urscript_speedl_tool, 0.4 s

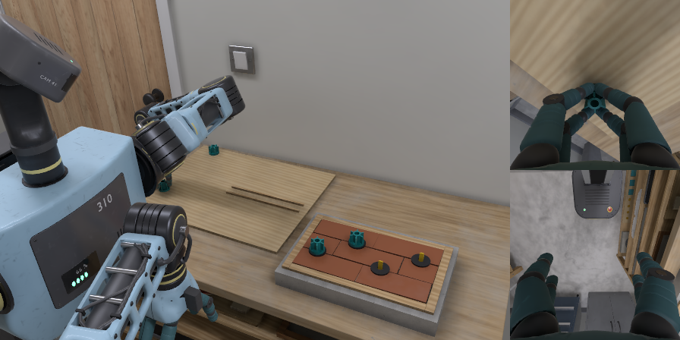R -161 620 526, 0 100 0, 48 0 88, 112, tips 19 -66 131, 19 66 131, -19 66 131, -19 -66 131. L -338 797 1277, 0 100 0, 28 0 -96, 0, tips 18 6 131, 19 -8 131, -19 -6 131, -19 7 130. Base. Camera 832, -4 52 86, 100 7 0

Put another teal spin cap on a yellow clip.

speedl(in_tool([0.000, 0.000, 0.000, 0.00, 0.00, 0.00]), a=5) # right
rq_move(0) # right
set_thumb([0.000, 0.000, 0.000]) # right
set_index([0.000, 0.000, 0.000]) # right
set_middle([0.000, 0.000, 0.000]) # right
set_ring([0.000, 0.000, 0.000]) # right
speedl(in_tool([0.004, 0.004, -0.117, 0.00, 0.00, 0.00]), a=5) # left
rq_move(255) # left
set_thumb([0.000, 0.000, 0.000]) # left
set_index([0.000, 0.000, 0.000]) # left
set_middle([0.000, 0.000, 0.000]) # left
set_ring([0.000, 0.000, 0.000]) # left
set_base([0.000, 0.000, 0.000])
